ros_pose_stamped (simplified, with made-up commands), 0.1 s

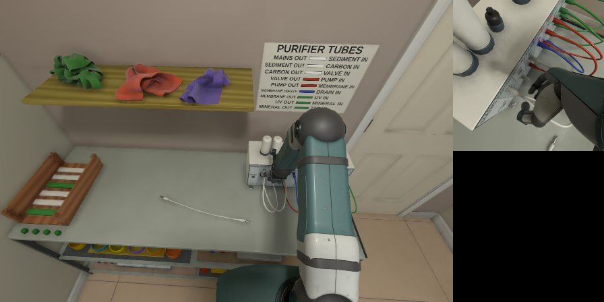R 602 6 955, 38 58 -72, 7 -80 -60, 12, tips 17 28 107, 17 67 108, 6 43 73. Base. Head 2 48. Camera 19 176 1794, 67 2 -74, 4 -100 0
pose: {position: {x: 0.6015, y: 0.0058, z: 0.9551}, orientation: {x: -0.928, y: 0.031, z: -0.192, w: 0.318}}
gripper: {position: 0.0121}
thumb: {thumb_x: 0.0174, thumb_y: 0.0280, thumb_z: 0.1065}
index: {index_x: 0.0173, index_y: 0.0668, index_z: 0.1077}
middle: {middle_x: 0.0061, middle_y: 0.0433, middle_z: 0.0734}
base: {forward: 0.0000, left: 0.0000, turn_left: 0.000}
head: {pan: 0.036, tilt: 0.839}

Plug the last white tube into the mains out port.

pose: {position: {x: 0.5664, y: 0.0204, z: 0.9630}, orientation: {x: -0.929, y: -0.096, z: -0.196, w: 0.297}}
gripper: {position: 0.0105}
thumb: {thumb_x: 0.0176, thumb_y: 0.0282, thumb_z: 0.1062}
index: {index_x: 0.0172, index_y: 0.0653, index_z: 0.1077}
middle: {middle_x: 0.0062, middle_y: 0.0437, middle_z: 0.0742}
base: {forward: -0.0001, left: 0.0000, turn_left: 0.000}
